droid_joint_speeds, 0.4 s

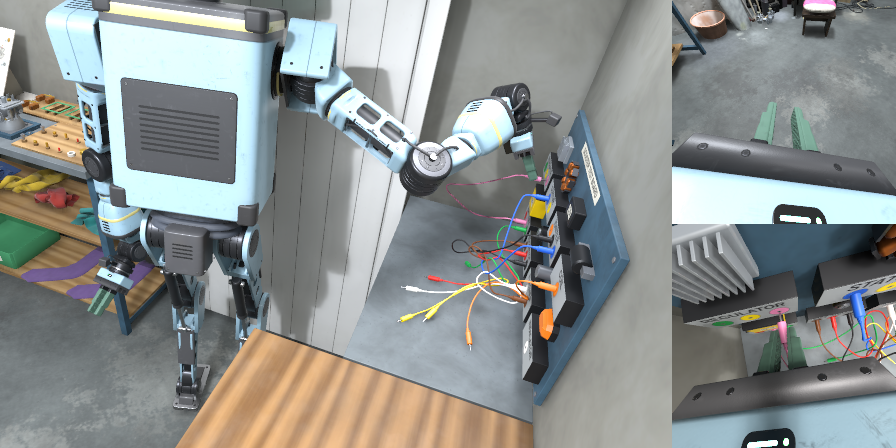R joints -40 52 80 94 36 -98 58, 64 -836 1064, -12 -53 -84, -98 22 0, 10. L joints 19 14 -117 28 92 -58 0, -120 326 504, -80 26 -55, 42 89 -20, 22. Torso joints 510. Base. Camera -1047 -377 1598, 82 2 -58, 10 -99 11

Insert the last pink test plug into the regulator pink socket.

[0.01, 0.04, 0.00, -0.12, 0.00, 0.06, -0.05, 1.00, 0.00, 0.00, 0.00, 0.01, 0.00, 0.00, 0.01, 0.80, 0.000, 0.000, 0.000, 0.000]
